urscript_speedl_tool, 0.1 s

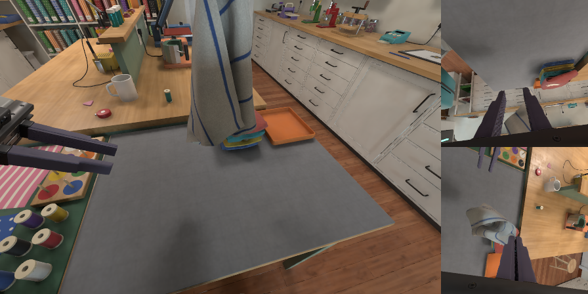R 20 -54 257, -25 85 46, -20 -51 84, 2. L -210 231 197, 79 57 20, -25 0 97, 35. Base. Head 0 46. Camera 1258, 0 72 70, 100 0 0

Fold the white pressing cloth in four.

speedl(in_tool([0.009, 0.010, 0.002, 0.00, 0.00, 0.00]), a=5) # right
rq_move(255) # right
speedl(in_tool([0.000, 0.000, 0.000, 0.00, 0.00, 0.00]), a=5) # left
rq_move(186) # left
set_base([0.000, 0.000, 0.00])
set_head([0.00, 0.00])
